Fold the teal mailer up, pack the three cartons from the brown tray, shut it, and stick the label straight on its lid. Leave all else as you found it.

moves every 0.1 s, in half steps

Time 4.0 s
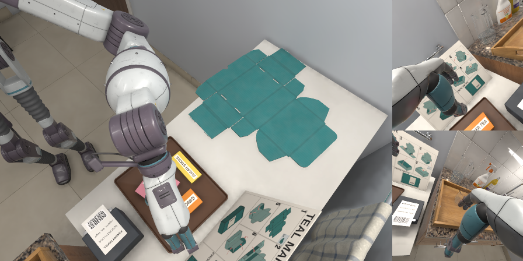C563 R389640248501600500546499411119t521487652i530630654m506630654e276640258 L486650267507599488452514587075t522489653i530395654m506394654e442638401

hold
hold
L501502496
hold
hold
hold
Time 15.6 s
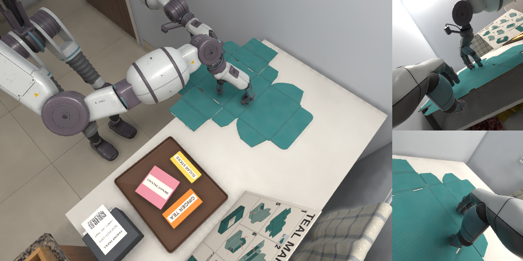C563 R532699390499600500595501470075t521510653i530605655m506605654e407651340 L514701441548576456444565552056t521480653i530404655m506404654e391661557

R500514500e501498498 L525478478
L516462486
Rm500501500 L514450487
R498514501 L517448484501500502500t501496500
R498516499 L523452479503500505500t501494500
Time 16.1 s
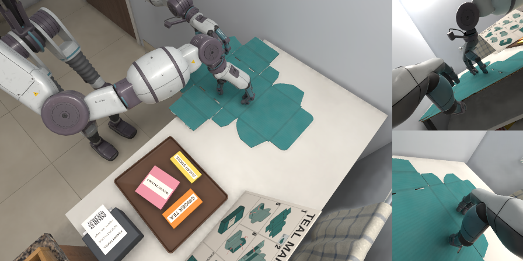C563 R532699390498600501595502470074t521512653i530606655m506606654e407650339 L518690437547577457443563552060t520485653i530404655m506404654e397661556

R498516499500500500500 L531456473506500508500t502496500i500498500m500498500
Rt501498501 L537466467511500512500t502495500
L543472460513500514500t503497500i500495500m500496500
Rt501496501 L544480456514500516500t503497500i500494500m500494500
L544490456514500516500t504496500
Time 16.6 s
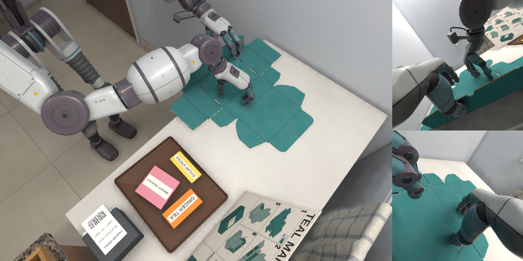C563 R532699390498600501595502470073t521513654i529606655m506606654e407650339 L527684429537587466437550559072t519490653i530398655m506398654e416659552

Rt501495500i501499499 L546498457514498516500t505495500
L543504460513498514500t505493500
Rt501494500m500500501 L535510464509500511500t505491500
L529516471507500510500
L526518476506500508500t503490500
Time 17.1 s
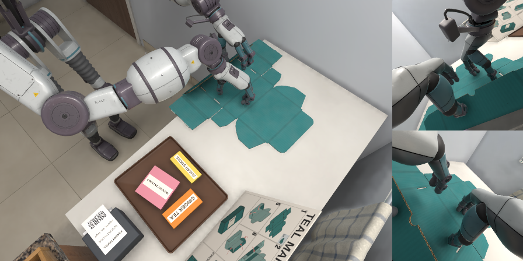C563 R532699390499600500595501470077t522508654i530605654m505606654e407650339 L536687421527593476431536563073t523490653i530397655m506397654e434658543

Rt500497499i500500501 L520514481505500505500t502490500
Rt499502500i499498501m500499501 L512510489t501491500
Rt500509500i499494500m500497500
Rt500515500i500491500m501495500 Lt501492500
Ri500492500m501495500
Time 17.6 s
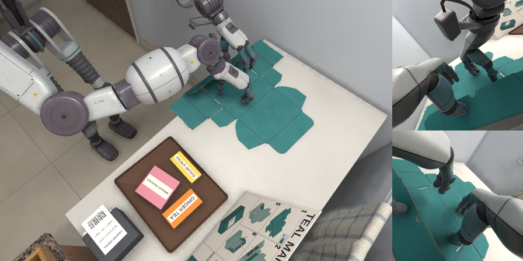C563 R532699390500600500595500470067t522515654i530601654m506604654e407650339 L537688420525594478431533564070t522487653i530397655m506397654e437658540

Rt500508499i500497500m500497500
Rt500501500i500499500
Rt500496500i500501500m500502500 L499492502500502500500
Rt500494500i500502500 L492472512501504502500
Rt500493500i500503500 L486454519503506505500t500494500
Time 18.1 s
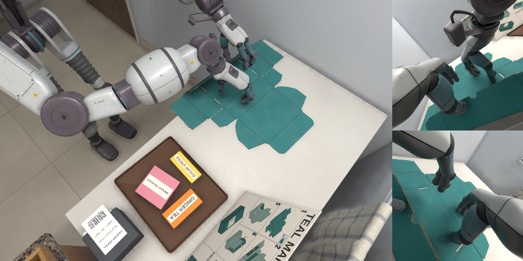C563 R532699390500600500595500470065t522516653i529601654m506603654e407650339 L536684421523595478432532565066t523483653i530397655m506397654e438656542

L484450518505508505500t500496501
R493502494t500497500m500502500 L493452510505506505500t499498501
R485482487501502504500t500495501i500505501m500504501 L505458497505504505500t499500500
R465470476502510501500t500493500i500506500m500506500 L516464482505504505500t499503500
R438472468503522497500t500493500i500506500m500505500 L521470469505502505500t499506499
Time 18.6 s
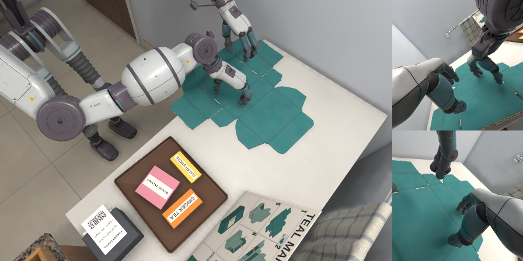C563 R527695387500600501594500465080t522508653i530608655m506609654e404651336 L536673421518597481433526570066t522483654i530397655m506397654e446647545

R414488461505530495500m500503500e433536458 L526476462505502505500
R406494458506534493500t500498500e424540460 L531478457503500503500
R404498458506536493500e420540467 L534478456503500503500
R403500462506536493500e420540473 L534480456505500504500
R407500463504534493500 L535478458505500504500
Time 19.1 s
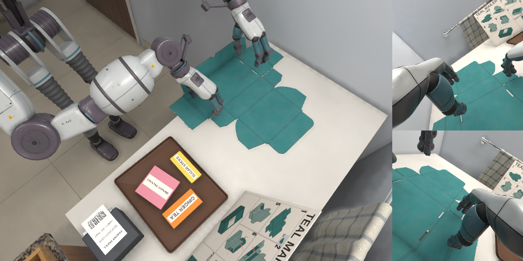C563 R502693377510599506578496438085t521505653i530611655m506610654e384661326 L544667410514598485433521571070t521487653i530397655m506397654e458648532

R412504464504530495500 L535478458503500503500
R426514475503524497500 L534478456503500503500
R448526487502514499500 L534478456503500503500
R468534497e470512496 L534480456503500503500
R485534500e484504498 L536480454505500504500
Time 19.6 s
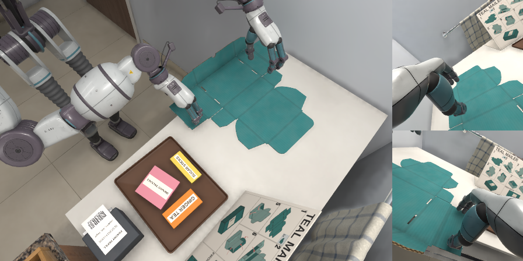C563 R488698373514599507569495428085t521505653i530611655m506610654e369668324 L553661399511599488432516572070t521487653i530397655m506397654e468647516

R493526502496500499500 L537476444505500504500
R495516505490500491500 L538472434507500506500
R492516506485500485500 L539474424509498507500
R492516506483500480500 L542470412509498507500
R493514504479500477500 L544468404509500507500
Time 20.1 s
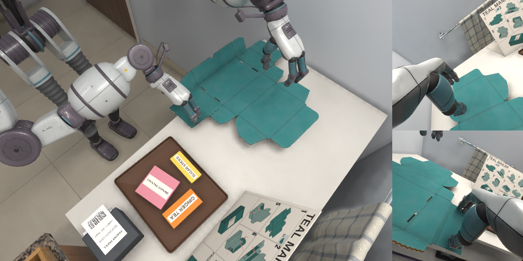C563 R487698373525597496567480429085t521506653i530611655m506611654e366669324 L563653380504600495431506572070t521487653i530397655m506397654e480642492

R493514504477500477500e482510499 L547466403509500507500
R495514505479500477500e484508499 L547464403509500507500
R495514505480500476500m499500501e483508501 L545466403509500507500
R495514505478500475500e482508503 L540480412510500507500
R493514504477500477500m500500501e484508504 L535510429512500510500
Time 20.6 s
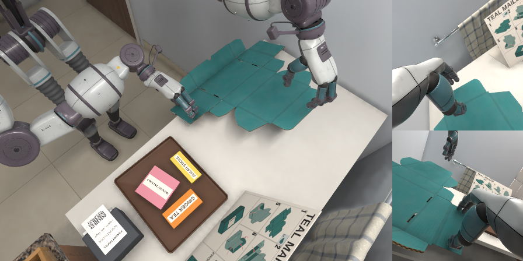C563 R485698375544587478560454435085t521505653i530611655m506611654e362671324 L573646356495600504431494573070t521487653i530397655m506397654e490627459

R496514501485500481500 L526524453510500507500
R501514498493500490500 L514518479
hold
hold
hold
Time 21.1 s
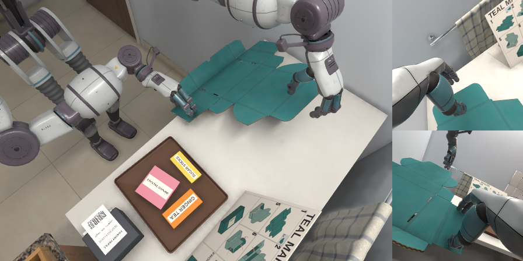C563 R485698375549583474558447438085t521506653i530611655m506611655e361672325 L575649352493600507432490572070t521487653i530397655m506397654e490622450

hold
Rt500499500
L504506499
Rm499499500
hold
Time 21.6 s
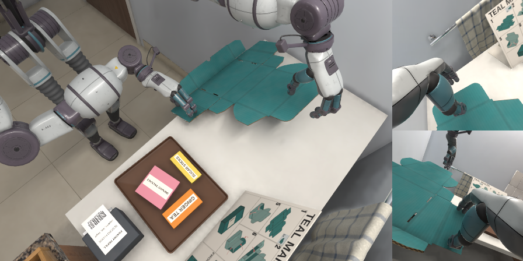C563 R485698375549583474558447438085t521506653i530611655m506611654e361672325 L576649352493600507431490572070t521487653i530397655m506397654e490622450

L503502497
Rt500499500
L502508499501500502500
L500536500503500503500
L498564501503500503500
Rt500499500m500499501 L491564508503500503500
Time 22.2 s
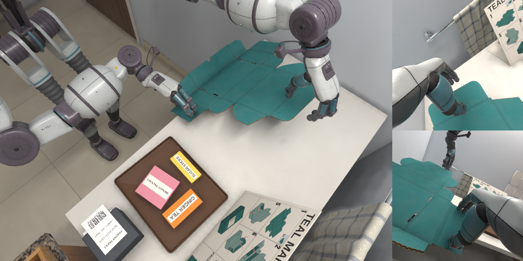C563 R485698375549583474558447438085t521506653i530611655m506611654e361672325 L575656352492599509432488572070t521487653i530397655m506397654e489624449

Rt500498500 L485536516
L479496523
Rm500499500 L473470528498500499500
L473448530
L470448531498500499500
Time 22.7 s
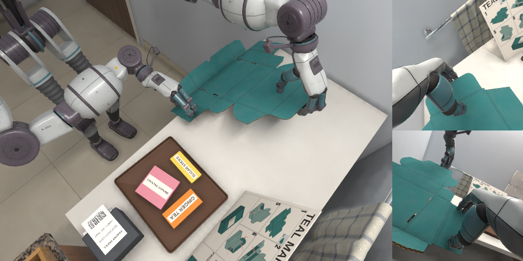C563 R485697375549583474558447438085t521505653i530611655m506611654e361672325 L569654359492599508432489572070t521487653i530397655m506397654e488629458

R506514493505500505500 L468448532497500497500
R509514490513500514500 L464452540495500496500t500498500i500499499m500502500
R512516489519500522500t501499500 L458460546493500496500t500496500i500501500m500501500
R512516487522500525500e512492495 L456468552493500496500t501490500i500506500m500503500
R512518487524500526500e514492494 L455478556493500494500t501480498i500513499m500506499
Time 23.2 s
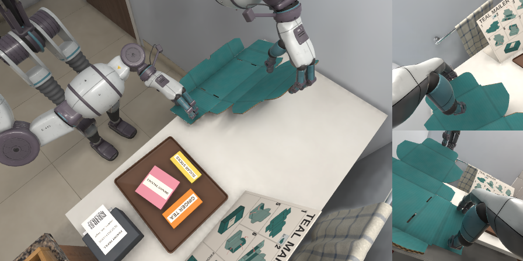C563 R486698374537592484564463433085t521505653i530611655m506611654e363671324 L558642370498600503431496572065t522483653i530396655m506398654e487634474

R512520487524502526500e515492498 L452486557493500494500t502469494i500521497m500510498
R510522488525502528500e514496502 L450494558493500496500t502475494i500518497m500508498
R509522490524500526500e514496502 L449498560493500496500t499511502i500496501m500499501
R507522491519500520500t502501500m499500502e510498501 L446502564494500498500m500500502
R504522495513502514500 L441500568494500498500i500495502m500501502
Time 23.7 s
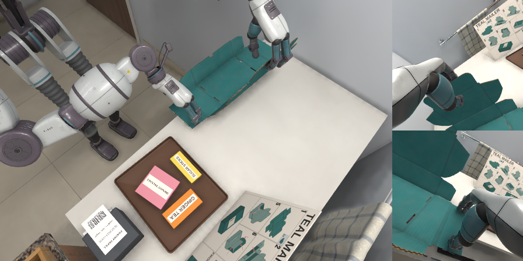C563 R487699373516599503569491428086t521504653i530611655m506610654e368669323 L544639385504600496431506572045t522470652i530405654m506405654e480641496

R501520498508502509500 L435496575497502497500
R498520499t503502501m498501501 L429498580497500497500t500498501i500501500m500500499e459502605
L427502579496500499500t500495500i500502499m500502499
L427512579496500499500t501485498i500509499m500505499
Rm498501501 L428522577t502474494i500517497m500510498
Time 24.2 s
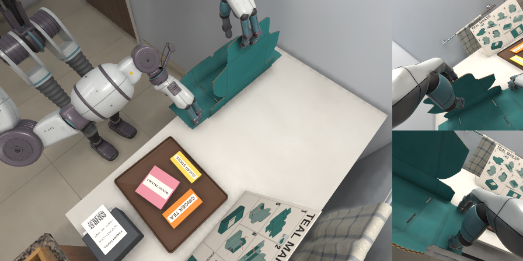C563 R488699373513599506569496428085t521505653i530611655m506610655e368668324 L525639406509599492431512572041t522469653i530408654m506408654e468643524

L430530576t502474492i500518496m500509498
L436538571t501484495
Rm498501500 L439544568t500493498i500508498m500506499
Rt504502500 L443550563t498526507i500491503m500499502e434470593
L448554558t498530507i500489504e448428602
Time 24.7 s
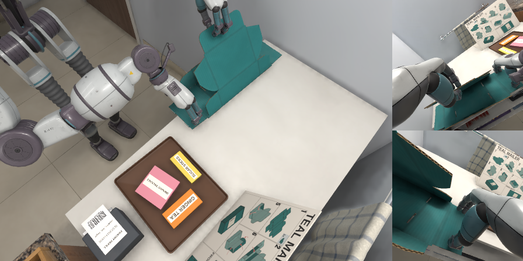C563 R488699373513599507569496428085t521505653i530611655m506611654e368668324 L508649424509599491431512572012t523452649i530422652m506418652e450638550

L469536535t498525505i500489504e480426571
L499508504t499505501e507464521
L530482469500500500500t500496499i500502499e523536457
L555458445498500499500t500494499e543564417
Rm499500501 L565452431496500499500i500503499e559552404
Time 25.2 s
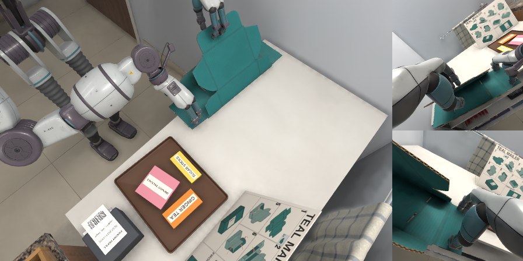C563 R487699373513599506569496428085t521505653i530611655m505611654e368668324 L509649423509599491432513572036t521471653i530414655m506415654e452636550

L568456428497500497500e564532406
Rt503502501 L569464426495500495500
L572474423495500495500
Rm500501501 L575482422493500494500
L576490422495500495500
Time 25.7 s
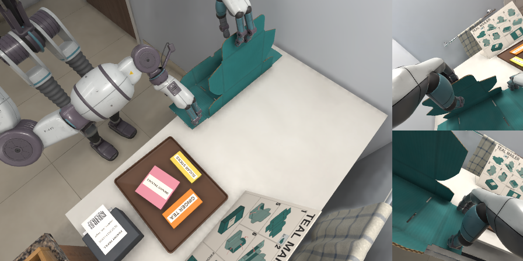C563 R487699373512599506569496428085t521505653i530611655m505611655e368668324 L527640404512598487432518571034t521469653i530415655m506415654e467642526

L576500422497500495500
L577506420497500495500
L572506425
L567498434
L555480447
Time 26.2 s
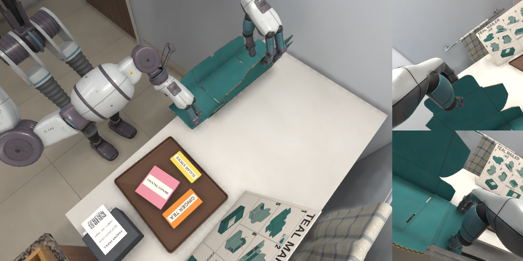C563 R487699373512599507569496428085t522505653i530611655m506611655e369668324 L546639384514598485433520571034t521469653i530415655m506415654e477643502

L540460462
L523464479
L510484493
hold
hold
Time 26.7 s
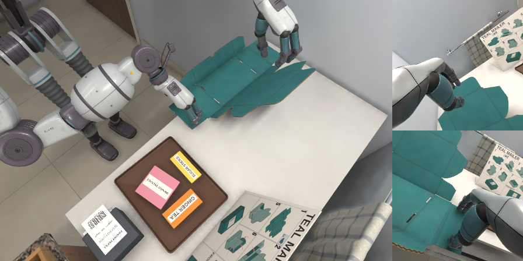C563 R487699373512599507569496428085t522505653i530611655m506611655e368668324 L551632379514598485433521571034t521469653i530415655m506415654e481640495

hold
Rm499501500
L497510510499500502500t500503500i500497500m500497500
L483534539498498506500
Rt502502500 L469558570497498510500
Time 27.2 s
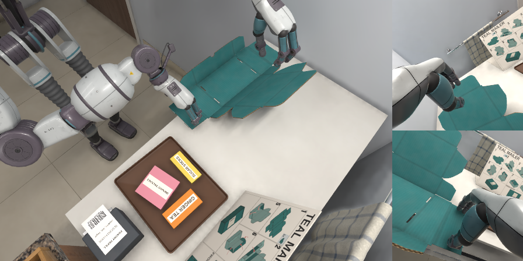C563 R487699373512599507569497428085t522505653i530611655m506610654e368668324 L549635382513598484432520570039t521471653i530412655m506413654e479641499

Rt502503500 L463568585497498512500
L461566586496498513500
Rm500501501 L462566583496498513500
L462568581497498512500
L462568583497498512500
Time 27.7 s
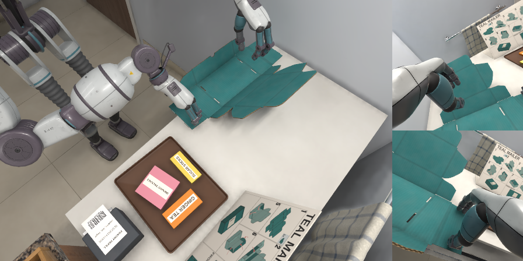C563 R487699373512599507569496428085t522505653i530611655m506611654e368668324 L538652404504598481429516568040t521472653i530412655m506412654e465647524

L464568583496498513500
L464566583496498513500
L462566581499498512500
L463564577499498512500
L466562576497498512500
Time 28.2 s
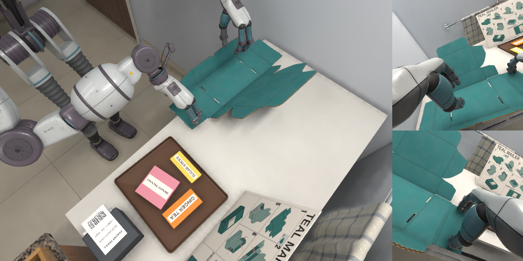C563 R487699373512599507569496428085t522505653i530611655m506611654e368668324 L527669425495597478426511567040t521472653i530412655m506412654e448644547

L465562577497498512500
L468556568499498512500
Rm500500501 L483532539
Rm500500501 L497512512
hold
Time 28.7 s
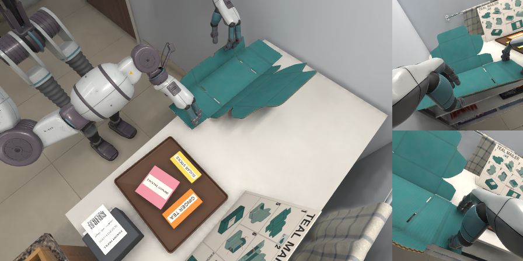C563 R487699373512599507569496428085t522505653i530611655m506611655e368668324 L521679439489596476425508565040t521472653i530412655m506412654e437640558

hold
Rt501502501 L495510511t500502500i500499500m500498500e486504506
L488520521
L489540518i500499500
Rt501503500 L499554504t501498500i500503500m500502500
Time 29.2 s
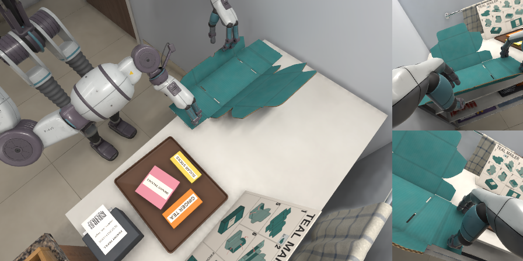C563 R487699373512599507569496428085t522505654i530611655m506611655e368668324 L519683442488596476425507565043t521474653i530411655m506410654e433641560

Rt501502500 L507560491t501494500i500506500m500505500
Rt500502500i500498500m500499500 L515550485i500506500
Rt500506500i500496500m500498499 L514534487t500496500i500506500m500505500
Rm500498500 L509520492t500497500i500506500m500505500
Rt500505500i500499500 Lt500497500i500506500m500505500
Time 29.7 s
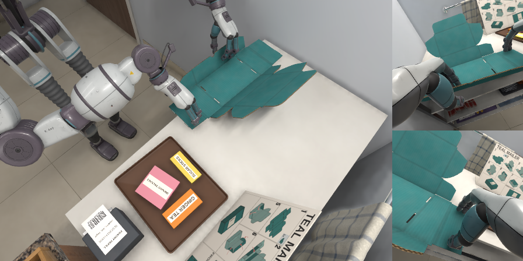C563 R487699373512599507569496427084t521505653i529607655m506611654e369668324 L521693439488596476425507565029t522468653i530420655m506417654e433646556

Rt500504500 Lt500496500i500506500m500501500
Rt500503500i500502500m500499500 Lt500496500i500506500m500499500
Lt500496500i500506500
Rt500502500 Lt500496500i500501499m500499500
Rm500499501 Lt499496500
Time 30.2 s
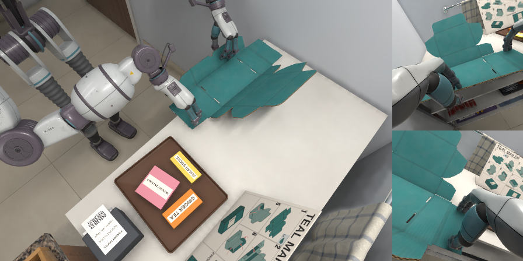C563 R487699373512599507569496427085t521505653i529609655m506611653e368668324 L521694439488596476425507565019t522462653i530427655m506418654e433647556

Ri500501500 Lt499496500
Rt500502501 L502502499t500496500
Lt500496500i500499500
R500518500 Lt500496500
R500514500t500501500i500501500m500500501 Lt500496500
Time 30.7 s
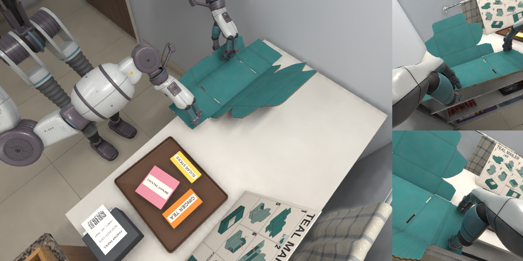C563 R487699373512599507569496427085t521505653i529610655m506611654e369668324 L521694439488596476425507565014t521456653i530425654m506417654e433647556

R500506500t500502500i500498500m500498501 Lt500496500i500499500
R499490502t500505500i500494500m500495500 Lt500496500
R500470500t500509500i500491500m500491500 L502500499t500496500
R502442499t500510500i500490500m500490500e515484490 L506496493t500498500i500499500
R507432496502498499500t500511500i500490500m500489500e523478486 L512492489t501492497i500505499m500504499
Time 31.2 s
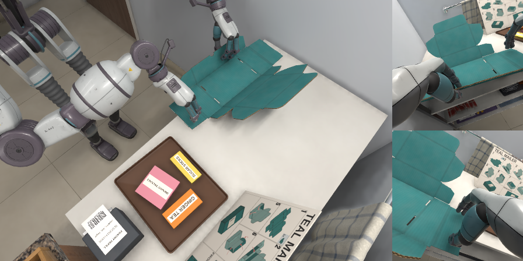C563 R488693373513599507569496427068t521513653i529601655m506602655e370667323 L522693439488596476425507565009t522450653i530424654m506417654e434647555

R520448489504494499500t500510500i500490500m500489500 L520492483t502478491i500515495m500509497
R532478482508492500500t500510500i500495500m500490500 L526496481500498500500t504468484i499522492m500512496
R540494478509492498500t500508500i500495500m500495500 L533498480i499521491
R540496476509492498500t500502500i500496500m500497500 L537500479500496500500
R538496476511492499500t500503500 L537502479i500521491m501509497
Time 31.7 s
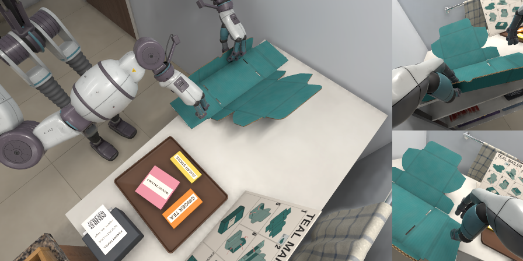C563 R496685368513598513573499432043t521526653i529590655m506590655e374663320 L529692434488596476424507564000t521443651i529428653m506422653e439649549

R538496478511490499500t501511498i500492499m500495499e508484486 L539500480500496500500
R538496478511490499500t500501500i500499500m500499500e509484484 L538502482500496500500
R540494478509492496500t500498500e510486488 L538502482500496500500
R540496478509492496500 L538502482501496498500
R540494476511492497500 L536502483501496498500
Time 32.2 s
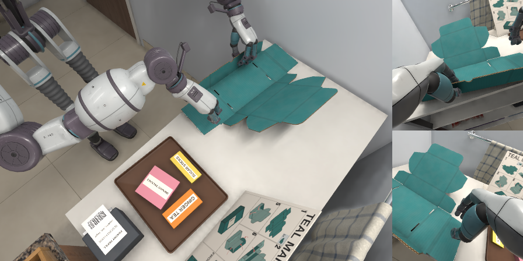C563 R506684363513597523579504438039t521528653i529587655m506588654e377659317 L539692429489596475422507562000t521443651i529428653m506423654e446652540

R540494476511490499500 L522510490
R540496478511490499500 L508516494500498500500
R540496478509492496500 L502520499
R538496478509492496500 L499520502
R540494478509492496500 L499520502
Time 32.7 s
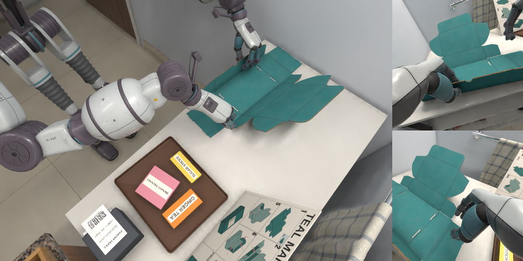C563 R516682357511594533584509446040t521527653i529587655m506588654e381656316 L543695427490596475421508561000t522443650i529428653m506422654e447654537

R538496478509492498500e518482495 L499524502
R525500486506496500500e512488495 L500524500t505475488m500509496
Lt504473486
hold
L498524501
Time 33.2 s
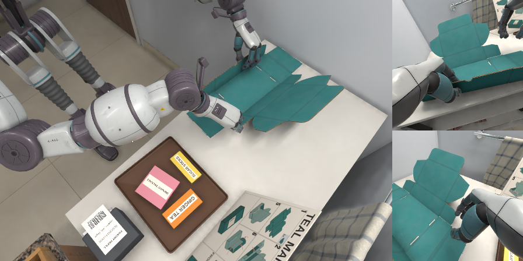C563 R521681355510592537586511449040t521527653i529588655m506588654e384653316 L543695427491596474421509561000t522443650i529428653m506423653e446654537

hold
hold
R506504500
hold
R506504500
